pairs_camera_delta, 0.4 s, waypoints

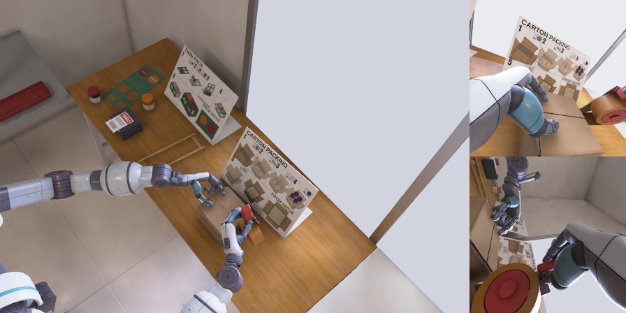R 39 245 1723, 57 -45 69, -51 -85 -14, 19, tips 14 38 152, 29 72 154, 6 83 156. L -82 178 1902, 62 78 13, -69 61 -38, 30, tips 24 -23 153, 22 -93 155, 8 -54 91. Base. Camera 1828, 5 -54 -84

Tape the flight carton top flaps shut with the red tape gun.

R: position x=+0 y=-3 z=-3 rotation rx=-7.3 ry=+5.0 rz=-4.3 grip=-15 thumb thumb_x=+24 thumb_y=+35 thumb_z=-14 index index_x=+0 index_y=-12 index_z=-4 middle middle_x=+0 middle_y=-24 middle_z=-11 | L: position x=-1 y=+3 z=+3 rotation rx=+0.1 ry=-0.2 rz=+0.2 grip=+2 thumb thumb_x=-3 thumb_y=+1 thumb_z=+0 index index_x=-1 index_y=-1 index_z=-1 middle middle_x=+0 middle_y=+0 middle_z=+0 | base forward=+0 left=+0 turn_left=+0.0
